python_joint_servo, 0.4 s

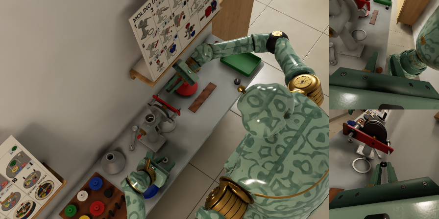R joints 73 47 -76 94 -57 39 -126, 560 -74 939, 21 92 -33, 73 8 68, 17. L joints 34 72 -33 128 -86 69 -75, 370 182 934, -1 -79 -61, -100 2 0, 37. Torso joints 268. Base. Camera -13 539 2315, 34 -34 -88, -79 -61 -7
right.servo_j([1.271, 0.819, -1.324, 1.639, -0.991, 0.688, -2.191])
right.gripper.move(0.017)
left.servo_j([0.591, 1.258, -0.582, 2.228, -1.499, 1.197, -1.311])
left.gripper.move(0.037)
torso.move(0.268)
base.move(0.000, 0.000, 0.000)

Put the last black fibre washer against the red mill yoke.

right.servo_j([1.218, 0.734, -1.245, 1.547, -0.905, 0.722, -2.252])
right.gripper.move(0.000)
